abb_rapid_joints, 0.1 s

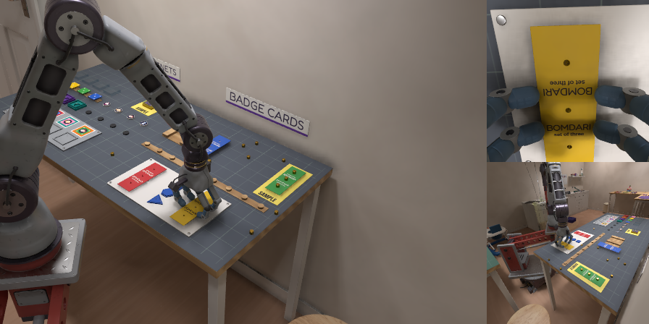R joints 82 23 124 1 33 -123, 378 -435 812, 1 0 -100, 75 66 1, 47, tips 19 -32 133, 18 31 131, -18 31 131, -18 -30 131. Torso joints 300. Base. Camera -576 -355 1657, 80 -17 -58, -18 -98 5
MoveAbsJ [81.7,22.8,124.1,0.7,33.3,-123.3], vmax, fine, tool0;
g_MoveTo 47.0;
Set_thumb [18.6,-31.9,132.7];
Set_index [18.4,31.1,131.1];
Set_middle [-18.4,31.3,131.1];
Set_ring [-18.4,-30.4,130.8];
Set_torso [300.2];
Set_base [0.0,0.0,0.0];

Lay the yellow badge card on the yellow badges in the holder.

MoveAbsJ [81.6,23.0,124.2,0.7,32.9,-123.2], vmax, fine, tool0;
g_MoveTo 45.5;
Set_thumb [18.6,-31.2,133.0];
Set_middle [-18.4,30.8,131.6];
